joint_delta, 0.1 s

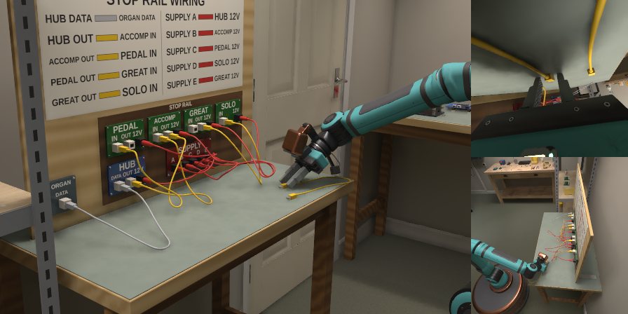R joints 55 -6 124 58 60 -102, 504 -349 877, 73 23 -64, -30 95 0, 31. Base. Camera 869 1135 1374, -13 -95 -27, -99 14 1

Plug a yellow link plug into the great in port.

B500500500
